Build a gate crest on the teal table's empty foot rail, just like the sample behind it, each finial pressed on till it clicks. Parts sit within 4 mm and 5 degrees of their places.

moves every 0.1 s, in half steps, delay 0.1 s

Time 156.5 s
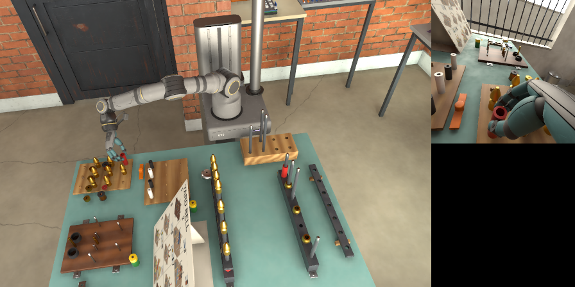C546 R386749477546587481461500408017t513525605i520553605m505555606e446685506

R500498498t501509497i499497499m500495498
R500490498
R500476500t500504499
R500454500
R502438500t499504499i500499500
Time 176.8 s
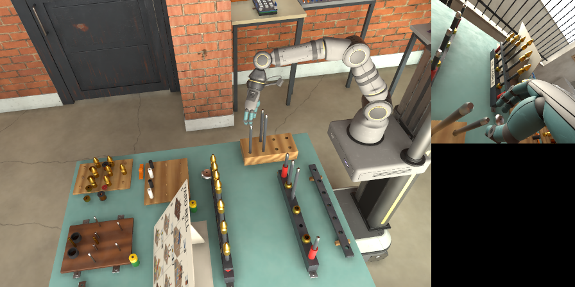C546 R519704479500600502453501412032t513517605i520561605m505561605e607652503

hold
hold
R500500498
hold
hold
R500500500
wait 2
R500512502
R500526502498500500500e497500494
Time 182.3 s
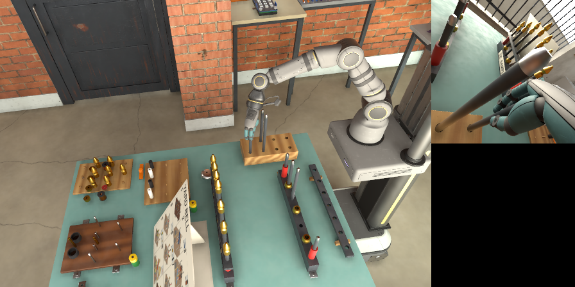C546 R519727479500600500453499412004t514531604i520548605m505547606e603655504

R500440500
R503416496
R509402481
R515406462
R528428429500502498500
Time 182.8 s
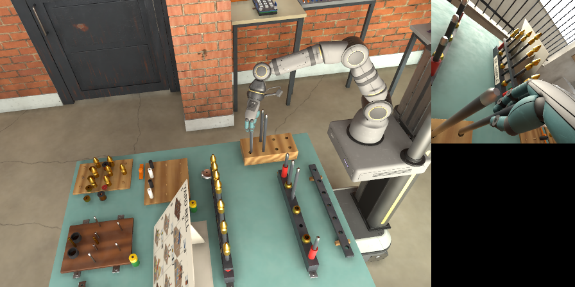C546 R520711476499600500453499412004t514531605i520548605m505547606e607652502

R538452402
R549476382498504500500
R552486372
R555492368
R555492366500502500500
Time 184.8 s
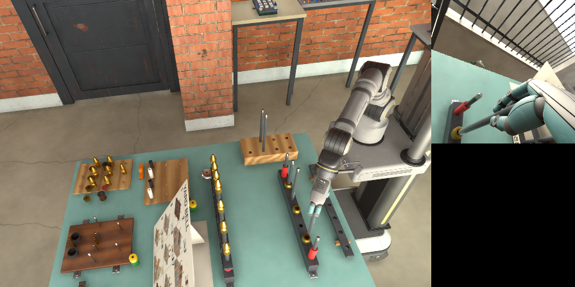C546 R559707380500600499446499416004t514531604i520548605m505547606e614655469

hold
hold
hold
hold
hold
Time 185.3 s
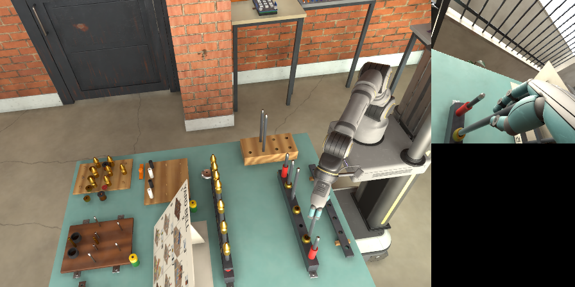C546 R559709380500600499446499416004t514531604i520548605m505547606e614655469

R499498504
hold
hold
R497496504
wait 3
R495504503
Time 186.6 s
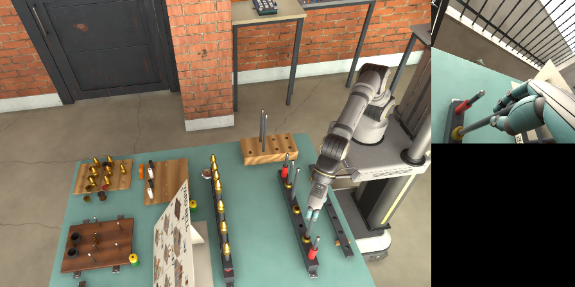C546 R557712380500600499446499416004t514531604i520548605m505547606e612656469

hold
R499502504
hold
hold
R500504502
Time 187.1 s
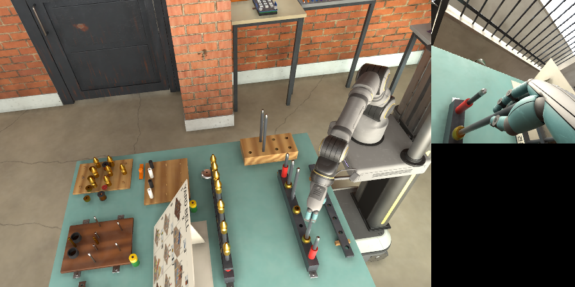C546 R557713380500600499446499416004t514531604i520548605m505547606e612656469

R500510502
R500518502
R500522502
R499520504
R499516504
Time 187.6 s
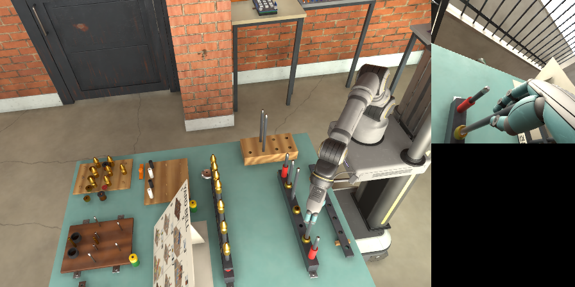C546 R557716380500600499446499416004t514531604i520548605m505547606e612656468

R499512504
R500510502
hold
hold
hold
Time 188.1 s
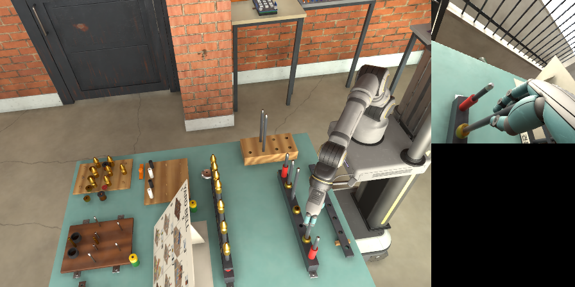C546 R557719380500600499446499416004t514531604i520548605m505547606e612657468

hold
R501504504
R501514504
R503530505
R505542505
R506542503
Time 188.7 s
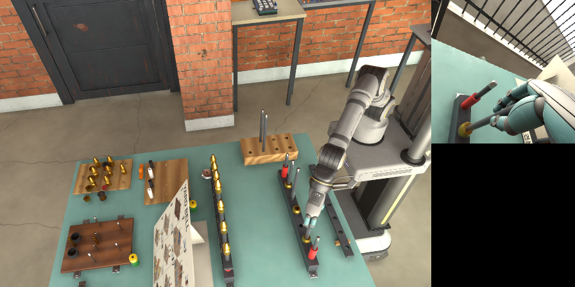C546 R557723380500600499446499416004t514531605i520548605m505547606e612657468

R506534503
hold
hold
hold
hold
R500498502t500505499i500498500m500497499
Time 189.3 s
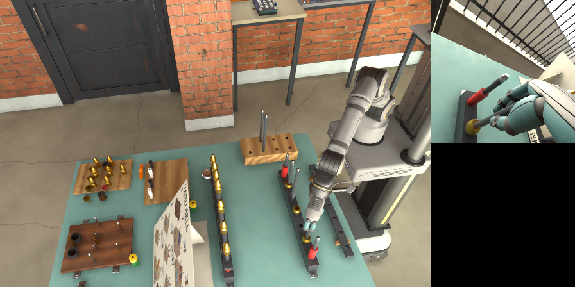C546 R558728380500600499446499416004t514531605i520549605m505547606e611657467

Rt500501500i500499500m500499500
Rt500499500i500501500m500501500
Rt500499500i500502500m500502500
Rt500498500i500503500m500503500
Rt500497500i500503500m500503500
Rt499492500i500508500m500509500
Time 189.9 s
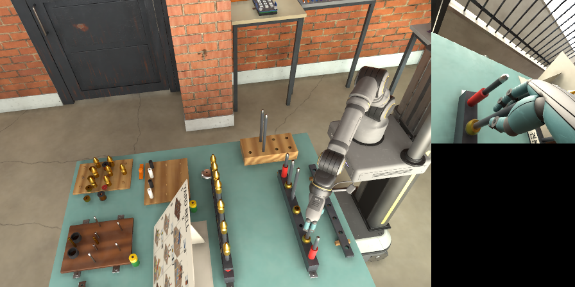C546 R558728380500600499446499416010t514528605i520551605m505550606e611657467

Rt499487499i500509499m500512499
Rt499483499i500513500m500515499
Rt500482500i500517501m500517500
Rt500482500i500520500m500519500
Rt500483500i500521499m501519500
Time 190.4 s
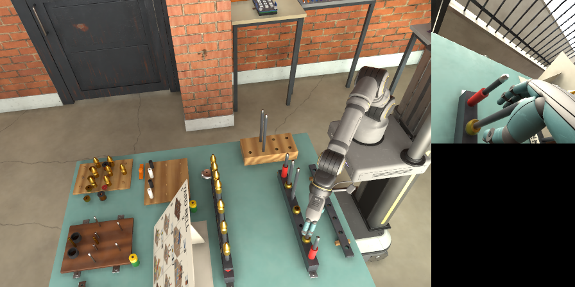C546 R558728380500600499446499416055t513506605i520573606m505573606e611657467

Rt500486499i500515498m501516499
Rt500491499i500508499
Rt500494499i500504500m500505500
Ri500501500
hold
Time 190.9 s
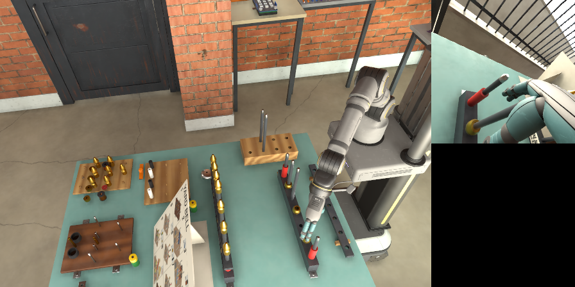C546 R558728380500600499446499416081t513490603i520589604m506590605e611657467

hold
Rt500510501i500495501m500494500
Rt500515501i500489501m500489500
Rt500515501i500488501m500489500
Rt500512500i500490500m500488500
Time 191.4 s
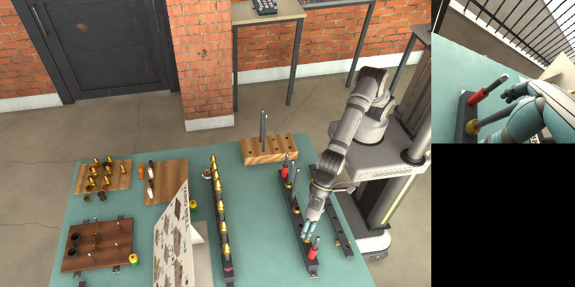C546 R558728380500600499446499416064t513503605i520578606m506580605e611657467

Rt500513500i500490500m500488500
Rt500512500i500491500m500488500
Rt500505500i500490500m500488500
Rt500503500i500496500m500495500
Rt500502500i500495500m500496500
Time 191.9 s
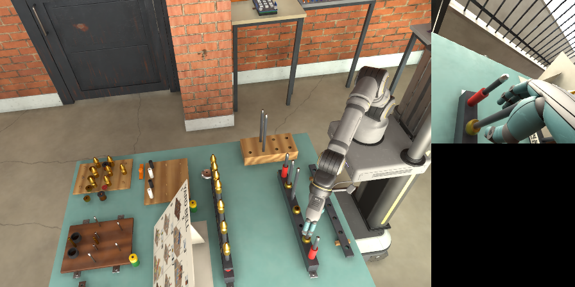C546 R558728380500600499446499416036t513516605i520564606m505563606e611657467

Rt500504499i500497499m500498499
Rt500501500m500498500
hold
R500490502
R500476502
R500446502
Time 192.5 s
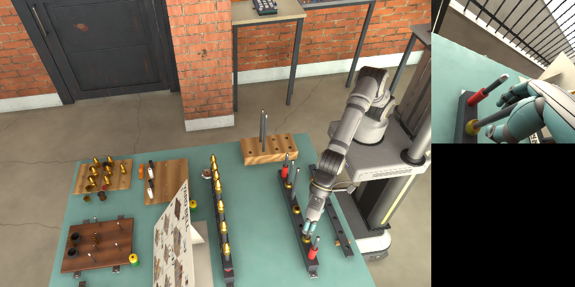C546 R558726380500600499446499416031t513517605i520561605m505561605e611657467

R500412502
R497388508
R496376516500502500500
R491390537500506500500
R485416567500512500500
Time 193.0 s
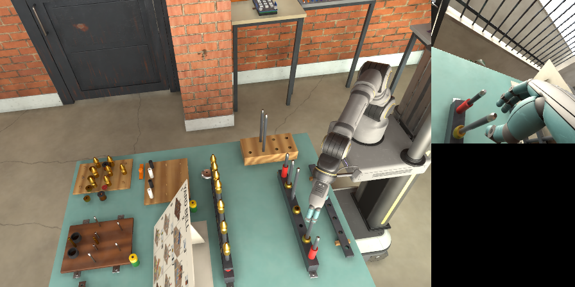C546 R558706382500600499445499417031t513517605i520561605m505561605e614654471

R476448598500518500500
R471472623500522500500
R467484635500524500500
R466488641500524500500
R464488642502524498500
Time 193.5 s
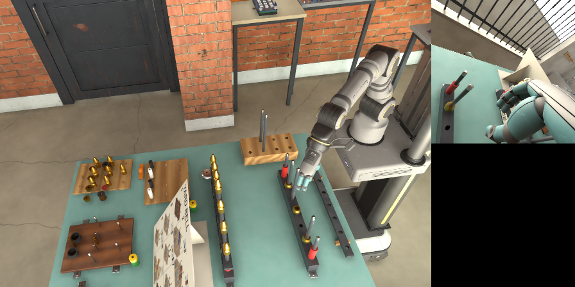C546 R552698406499600498433498426031t513517605i520561605m505561605e623646483

R466490643502524498500
R466490641502524498500
R466490641500526500500
R466488641502526500500
R464490640502524500500
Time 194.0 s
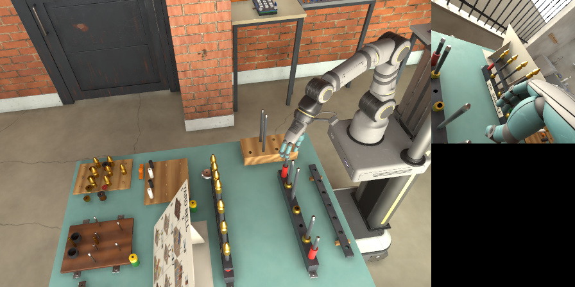C546 R545696435499600499421499439031t513517605i520561605m505561605e633643492

R464490640502524498500
R464490640500524498500
R466488641500526498500
R466490641502524500500
R466490641502524500500
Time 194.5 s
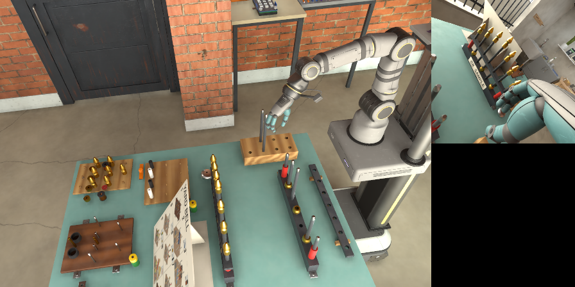C546 R538694464500600499411499454031t513517605i520561605m505561605e637642496

R464490640502524500500
R467496633500524500500
R469508621502522500500
R477522594502518500500
R486530561
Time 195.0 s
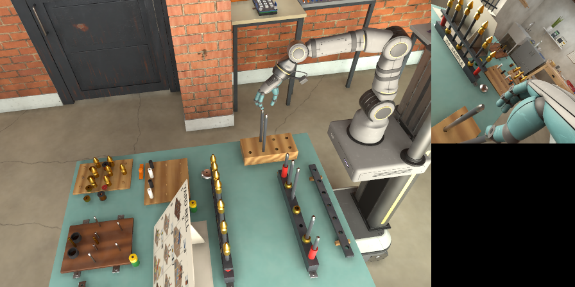C546 R532694491500600500405500469031t513517605i520561605m505561605e634642498

R492530531500506500500
hold
hold
hold
hold
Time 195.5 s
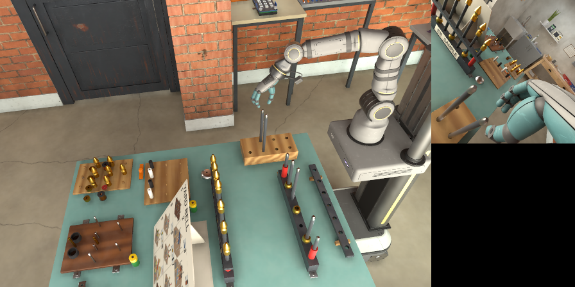C546 R531698494500600500404500471031t513517605i520561605m505561605e633643498

hold
hold
R500500500
R500500498
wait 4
R498512502
R498526502
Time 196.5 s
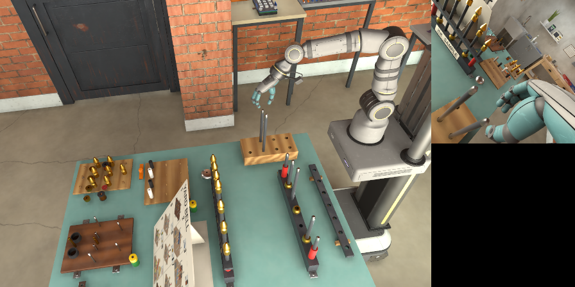C546 R531698494500600500404500471031t513517605i520561605m505561605e633643498

R498554502
R500576500500500498500
R500592500
R500594500
R500578500
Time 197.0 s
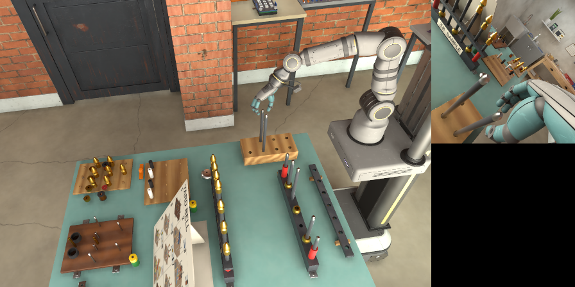C546 R531711494500600500404500471031t513517605i520561605m505561605e630643497

R500556500
R500530502
R500514502
hold
hold
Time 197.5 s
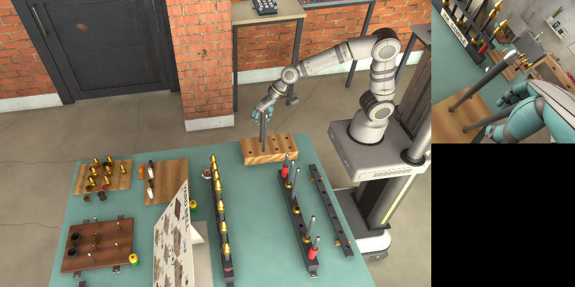C546 R531721494500600500404500471031t513517605i520561605m505561605e627644497

hold
Rt500503500i500498501m500497500
R498498500t500505500i500496501m500494500
Rt500505500i500495500
Rt500505500i500493500m500494500
R498500500t500505500i500493500m500494500
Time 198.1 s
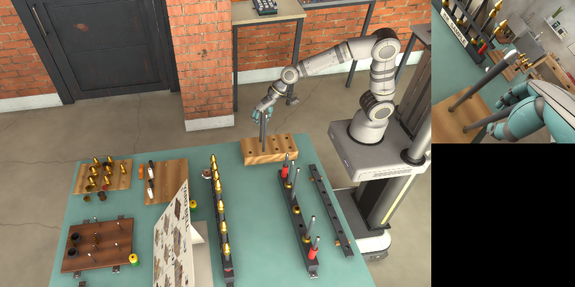C546 R531721494500600500404500471021t513522605i520556606m505555606e627644497

Rt500504500i500494500m500494500
Rt500505500i500493500m500494500
Rt500505500
Rt500505500
Rt500503499i500497499m500498499
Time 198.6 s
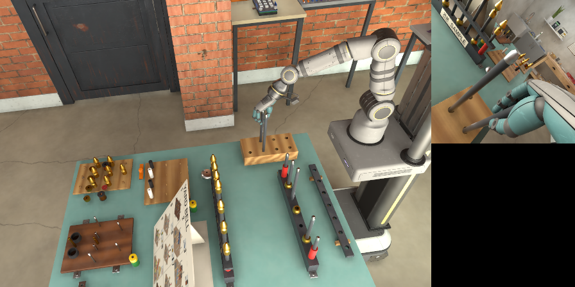C546 R531721494500600500404500471007t513528605i520548606m505548606e627644497

Rt500506498i499496498m500496498
Rt500509497i499495498m499494497
Rt501510496
Ri499495498m500494497
hold
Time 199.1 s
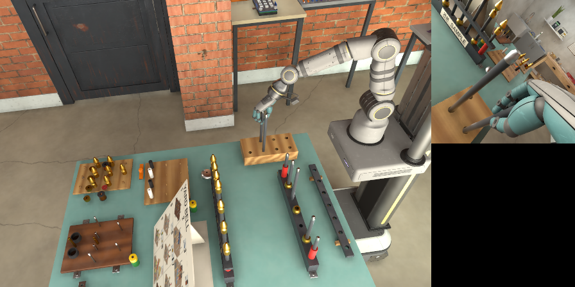C546 R531721494500600500404500471004t514530604i520546605m505547605e627644497

Rt500509497
Ri499496499
hold
hold
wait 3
Rt499509498
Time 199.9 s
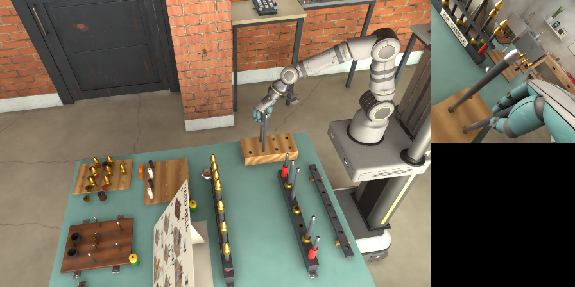C546 R531721494500600500404500471004t514529604i520545605m506547605e627644497

hold
hold
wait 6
R500488500
R500474502
R498444502
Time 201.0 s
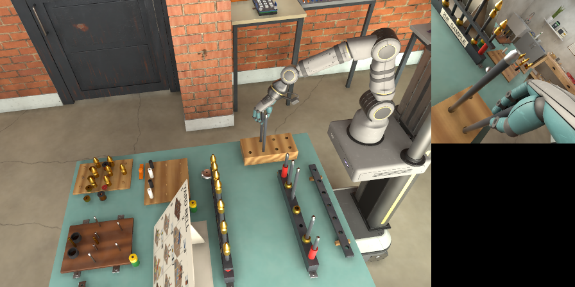C546 R531720494500600500404500471004t513529605i520545605m506547605e628644497

R500418500
R501392496
R507384491500498500500
R519398478500496500500
R532420462500492500500
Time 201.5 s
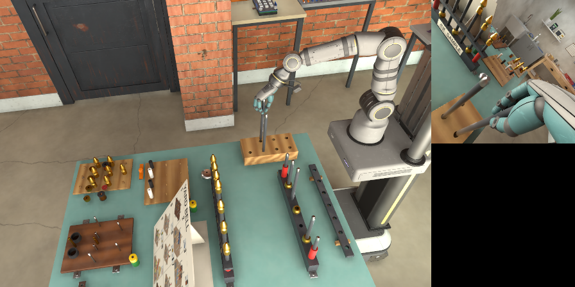C546 R532702493500600500404500470004t513529605i520545605m506547605e634643498

R551452440500490500500
R565474422500486500500
R580490406498484500500
R587496399498482500500
R589498395498482500500
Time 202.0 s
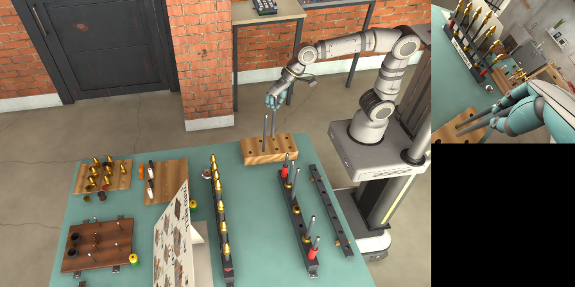C546 R544693479500600500407500462004t513529605i520545605m506547605e646642498

R587498395500482500500
R584500392500482500500
R576500391500480498500
R560504385498480498500
R542508383498480498500
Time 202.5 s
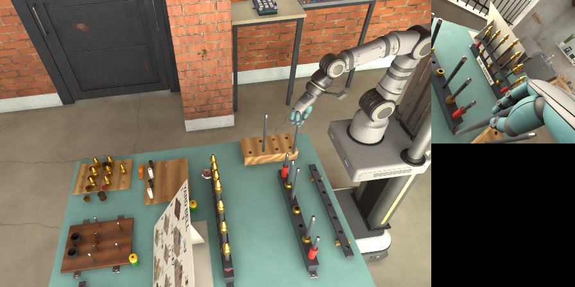C546 R562693456499600500413499450004t513529605i520545605m506547605e656644500

R517512375498482500500
R497516372498482500500
R482518366498482500500
R476520365498482500500
R472520365498482502500
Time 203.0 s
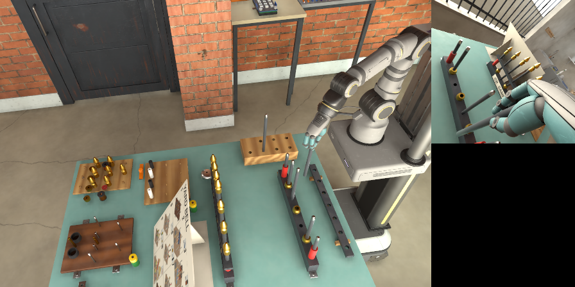C546 R564697429500600500420500439004t513529605i520545605m506547605e643642494

R470520365498482502500
R471522371498482502500
R472526381498484500500
R477532402498486502500
R482538425498490502500
